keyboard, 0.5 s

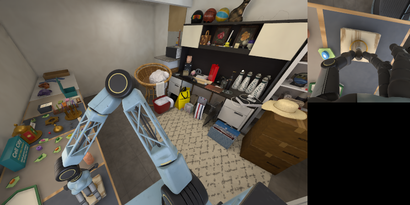R -403 797 212, 1 100 0, 68 -1 -73, 18, tips 0 -22 176, 30 96 176, 0 20 178, -30 96 176. Base. Camera 894, 0 58 81, 100 0 0

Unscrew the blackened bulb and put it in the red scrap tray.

> r4 q40 x15
